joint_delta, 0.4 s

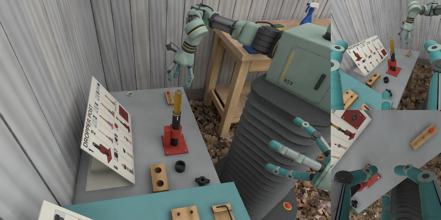R joints 108 86 -100 138 -138 114 23, 349 -421 255, 25 -16 -95, -95 15 -27, 61, tips 0 -26 147, 23 13 146, -55 32 147. L joints 31 31 2 117 -97 92 -127, 437 130 386, 13 -99 -7, -91 -15 39, 142, tips 0 82 147, 71 -41 147, -71 -41 147. Torso joints 341. Base. Camera 885 239 799, -45 -61 -66, -82 57 3

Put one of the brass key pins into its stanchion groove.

R384601415479429324396499t500499499i500500500m501499501 L500500500499500500500500 B500500500
